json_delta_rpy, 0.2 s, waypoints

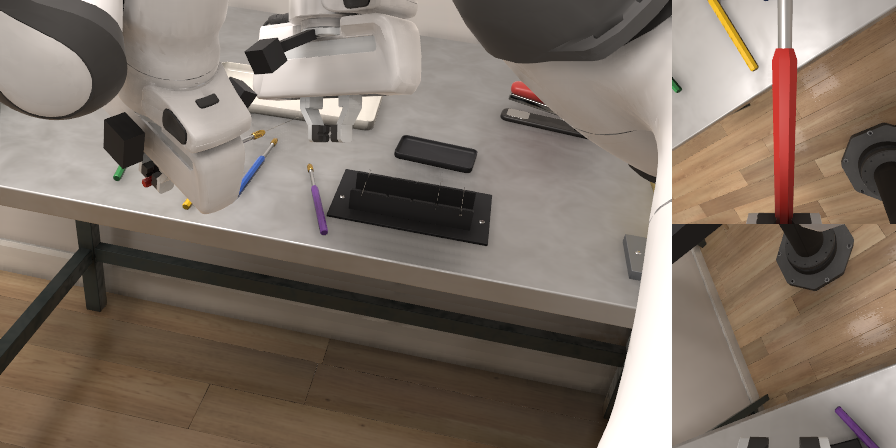R 636 -56 152, -44 -19 -87, 34 87 -36, 16. L 549 98 110, 18 22 -96, -43 -86 -28, 8. Camera -57 -245 516, 81 20 -56, 29 -95 8

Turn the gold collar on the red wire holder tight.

{"right": {"position": {"x": 40.5, "y": -4.5, "z": -18.0}, "rotation": {"roll": 4.2, "pitch": -5.0, "yaw": 6.5}}, "left": {"position": {"x": 33.4, "y": 19.2, "z": -12.1}, "rotation": {"roll": -4.3, "pitch": 2.5, "yaw": 7.6}, "grip": 0.00}}
